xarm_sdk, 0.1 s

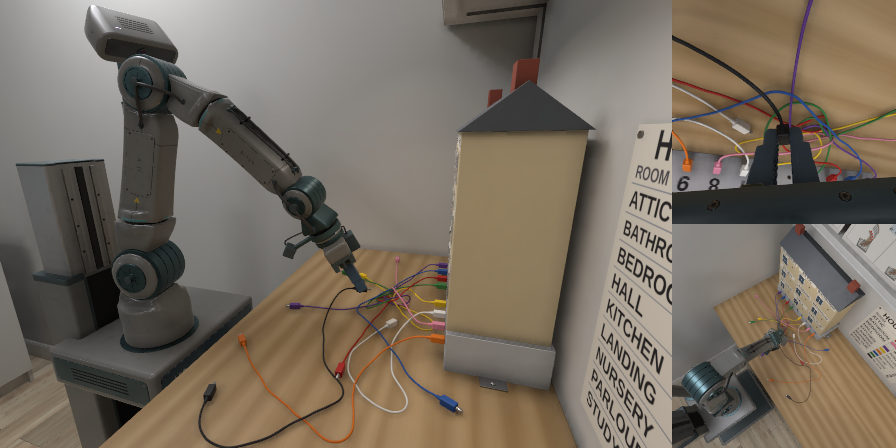R 510 120 951, 44 22 -87, -43 90 1, 11. Base. Camera 680 -521 1268, -31 91 -26, 95 32 -2
arm.set_servo_cartesian([510.3, 119.8, 951.0, 179.5, 29.7, -154.6])
arm.set_gripper_position(83)
base.move(0.0, 0.0, 0.0)

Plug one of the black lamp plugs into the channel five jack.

arm.set_servo_cartesian([547.7, 154.6, 951.6, 179.3, 32.2, -165.2])
arm.set_gripper_position(0)
